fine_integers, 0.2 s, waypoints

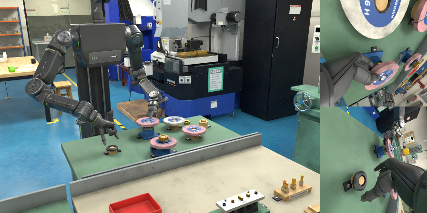R 455 -141 917, 38 14 -91, -37 93 -1, 50, tips 13 -3 105, 12 83 106, 5 36 62, -8 34 55, -18 33 50. L 354 145 934, 66 -74 11, -13 3 99, 7, tips 14 -31 104, 18 -51 105, 3 -50 104, -10 -50 101, -23 -47 91. Base. Camera 1716 -663 1498, -80 52 -30, 55 84 -2
45486,-14068,91669,-5082,26772,995,5026,1268,-342,10472,1244,8254,10554,496,3634,6214,-827,3405,5538,-1784,3286,4976,35357,14547,93361,14122,4786,6571,681,1372,-3110,10378,1815,-5065,10487,296,-5037,10419,-999,-4953,10135,-2315,-4700,9094,0,0,0

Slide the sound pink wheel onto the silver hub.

45469,-14069,91676,-5082,26771,996,5017,1270,-335,10474,1322,8193,10536,498,3635,6200,-828,3419,5461,-1808,3332,4939,35318,14480,92676,14091,4771,6582,0,1706,-6809,7978,1626,-2772,9381,396,-4255,10040,-1023,-4586,10001,-2305,-4701,9092,6,0,-1
